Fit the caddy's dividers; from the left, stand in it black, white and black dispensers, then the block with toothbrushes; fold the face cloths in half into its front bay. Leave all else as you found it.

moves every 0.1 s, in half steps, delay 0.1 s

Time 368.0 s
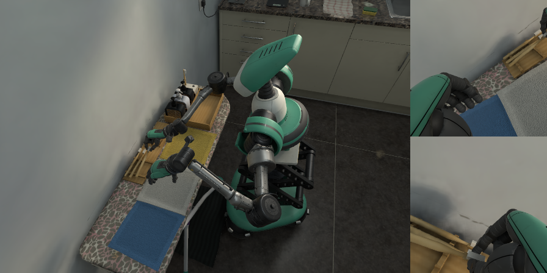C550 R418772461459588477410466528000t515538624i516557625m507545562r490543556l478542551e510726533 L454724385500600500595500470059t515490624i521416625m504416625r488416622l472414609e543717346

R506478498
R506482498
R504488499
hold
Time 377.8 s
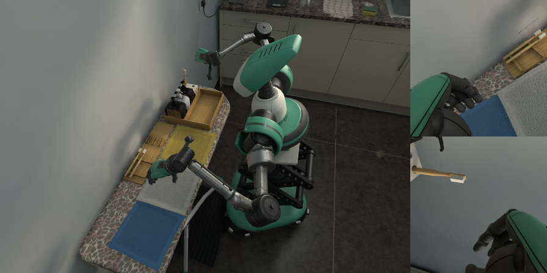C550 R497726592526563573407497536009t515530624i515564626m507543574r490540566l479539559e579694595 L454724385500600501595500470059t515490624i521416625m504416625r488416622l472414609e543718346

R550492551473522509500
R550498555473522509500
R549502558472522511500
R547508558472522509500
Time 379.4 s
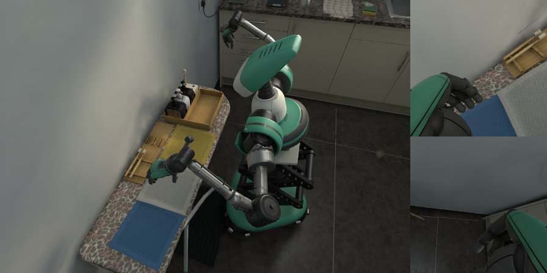C550 R535735636523597487443524578009t515530624i515564626m507543574r490540566l479539559e607720593 L454724385500600501595500470059t515490624i521416625m504416625r488416622l472414609e543718346

R526510535485512507500e503494501
R516506522492506503500e502496499
R507500508498502501500
hold
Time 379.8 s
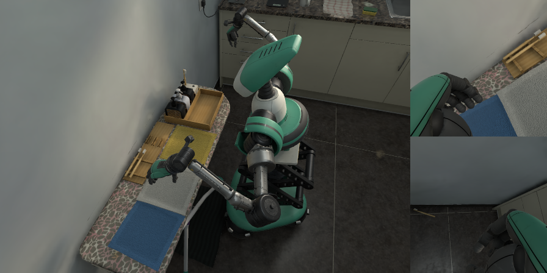C550 R541737644517595474449531580009t515530624i515564626m507543574r490540566l479539559e608719593 L454724385500600500595500470059t515490624i521416625m504416625r488416622l472414609e543718346

hold
R491498484501498502500
R480494465501496504500
R470490442502494506500
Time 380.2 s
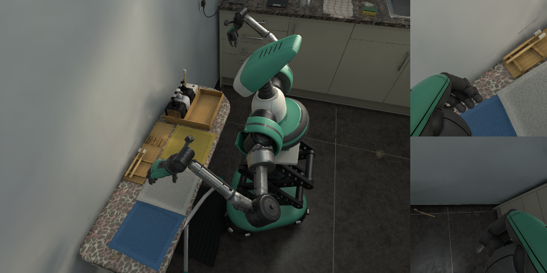C550 R540737643516595474448530580009t515530624i515564626m507543574r490540566l479539559e608719593 L454724385500600500595500470059t515490624i521416625m504416625r488416622l472414609e543718346

R463488428501494508500
R456486418501492510500e503510497
R452486413501490510500e502508499
R451484409500490513500e498502501
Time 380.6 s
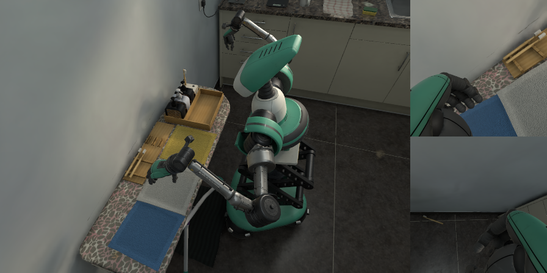C550 R532735629512596476443526578009t515530624i515564626m507543574r490540566l479539559e610721592 L454724385500600500595500470059t515490624i521416625m504416625r488416622l472414609e543718346

R451486409499490511500e494498502
R451482409500490513500e487494504
R451484409501490510500
R451486409501490510500
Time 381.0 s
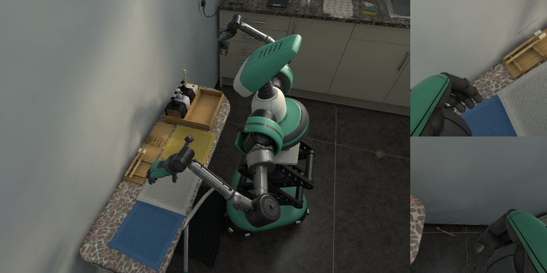C550 R522731610506597478435520574009t515530624i515564626m507543574r490540566l479539559e608720593 L454724385500600500595500470059t515490624i521416625m504416625r488416622l472414609e543718346

R449486409500490513500
R449488409500490513500
R449490409499490511500
R448490412501488510500
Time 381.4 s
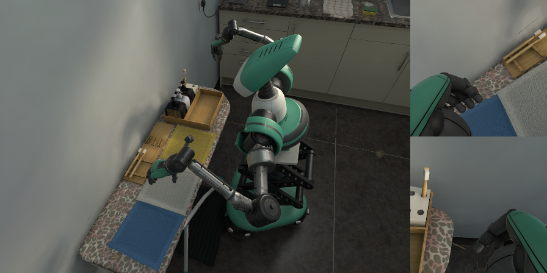C550 R511729591500598480429514569009t515530624i515564626m507543574r490540566l479539559e604716594 L454724385500600500595500470059t515490624i521416625m504416625r488416622l472414609e543718346

R444494413502490512500
R442500414500490513500
R441502416500490513500
R439504417500490513500
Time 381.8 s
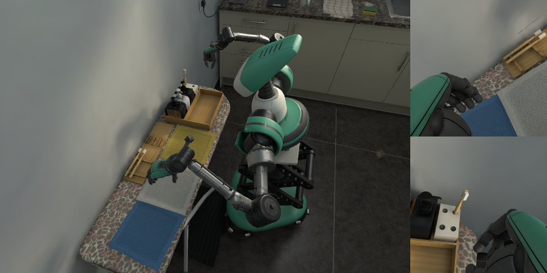C550 R497728570493598481423507563009t515530624i515564626m507543574r490540566l479539559e592707597 L454724385500600500595500470059t515490624i521416625m504416625r488416622l472414609e543718346

R439504417502488512500e441456499
R439504417502488514500e439454495
R439502417501490515500
R438504415500490513500
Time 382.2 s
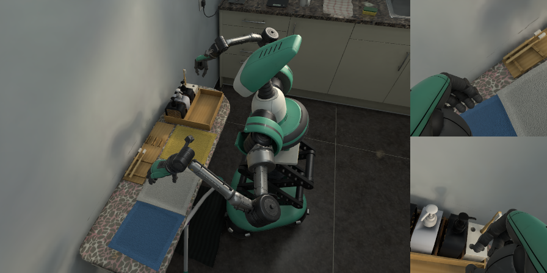C550 R484729553486597481417499556009t515530624i515564626m507543574r490540566l479539559e579698596 L454724385500600500595500470059t515490624i521416625m504416625r488416622l472414609e543718346

R439504417500490513500
R439504417502490512500
R437504418502490514500e420466469
R437502418501490515500e425468466
